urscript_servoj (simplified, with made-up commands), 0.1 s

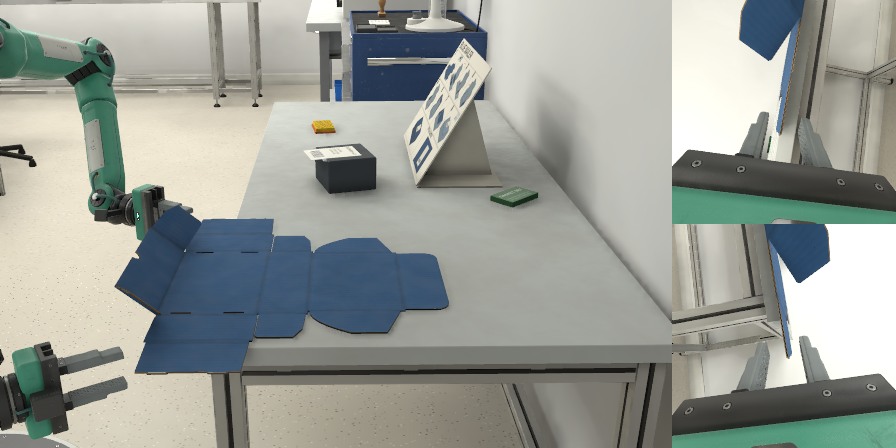R joints 52 73 -115 120 -91 -56 55, 448 -279 781, 87 50 0, 0 -1 100, 36. L joints 50 72 -113 121 -89 -56 52, 447 262 782, 86 -51 1, 0 -1 -100, 36. Torso joints 570. Base. Camera 750 -1179 1349, 0 93 -37, 100 0 -1
right: servoj([0.9009, 1.2811, -2.0158, 2.0906, -1.5843, -0.9763, 0.9543])
right: rq_move(171)
left: servoj([0.8646, 1.2536, -1.9769, 2.1061, -1.5569, -0.9717, 0.9099])
left: rq_move(171)
set_torso([0.570])
set_base([0.000, 0.000, 0.0000])

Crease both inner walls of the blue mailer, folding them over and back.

right: servoj([0.9203, 1.2265, -1.9770, 2.0618, -1.5193, -0.9400, 0.9306])
left: servoj([0.8845, 1.1955, -1.9378, 2.0774, -1.4867, -0.9365, 0.8798])
set_base([0.000, 0.000, 0.0003])
